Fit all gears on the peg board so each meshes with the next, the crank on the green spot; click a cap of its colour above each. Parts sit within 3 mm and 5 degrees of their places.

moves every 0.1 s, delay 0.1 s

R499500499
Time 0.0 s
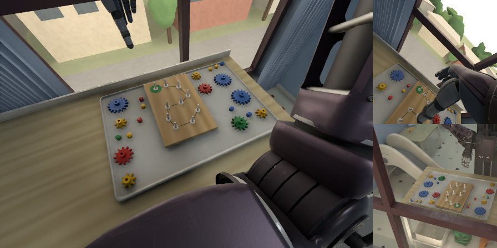C559 R468537331500600500459500591081t513490603i518589604m503590605r489590602l476588586e546489303

hold
B499499497
B499499494
B498498492
B497497490
B496496488
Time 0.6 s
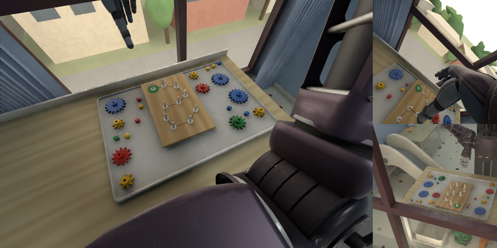C559 R468537331500600500459500591081t513490603i518589604m503590605r489590602l476588586e546489303

B496496486
B496496485
B496496484
B496496484
B495496484
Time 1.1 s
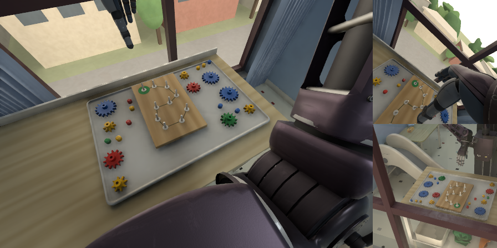C559 R468537331500600500459500591081t513490603i518589604m503590605r489590602l476588586e545489304

B495496483
B496496484
B496496485
B496496487
B497497488
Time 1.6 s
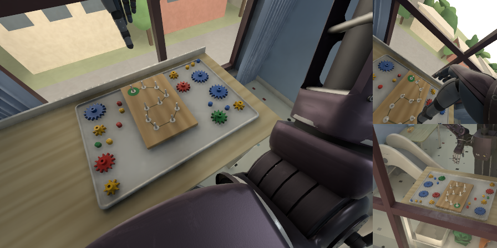C559 R468537331500600500459500591081t513490603i518589604m503590605r489590602l476588586e545489304

B498498490
B498498493
B499498496
hold
B500500499
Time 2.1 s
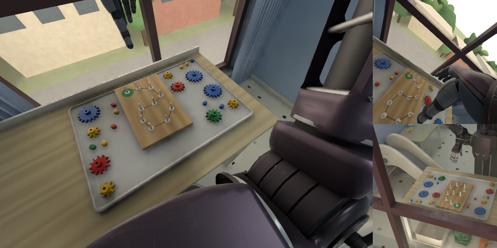C559 R468537331500600500459500591081t513490603i518589604m503590605r489590602l476588586e545489303

hold
B499500498
B499499497
B499499496
B499499495
